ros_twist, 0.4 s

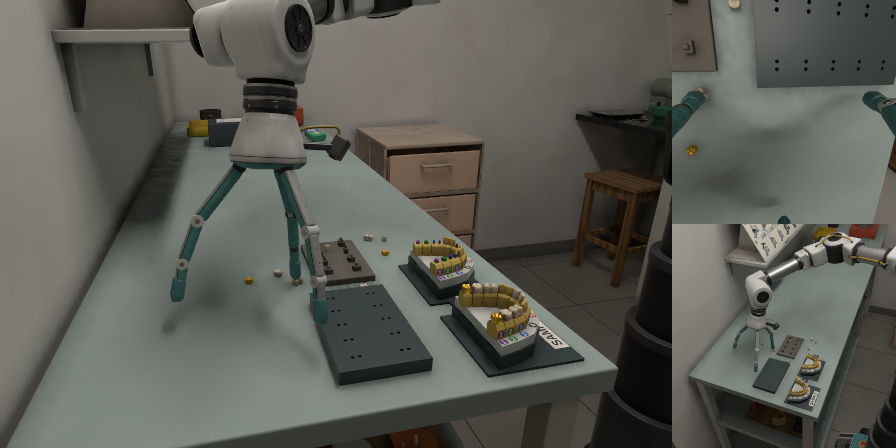R 612 17 40, 9 19 -98, 43 88 21, 175, tips 0 -97 199, 84 48 200, -84 49 199. Base. Camera 606 518 311, -15 -92 -36, -99 16 -1

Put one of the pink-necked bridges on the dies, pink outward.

twist: {linear: {x: 0.018, y: 0.043, z: 0.000}, angular: {x: 0.00, y: 0.00, z: 0.00}}
gripper: {position: 0.175}
thumb: {thumb_x: 0.000, thumb_y: 0.000, thumb_z: 0.000}
index: {index_x: 0.000, index_y: 0.000, index_z: 0.000}
middle: {middle_x: 0.000, middle_y: 0.000, middle_z: 0.000}
cmd_vel: {linear: {x: 0.000, y: 0.000}, angular: {z: 0.000}}
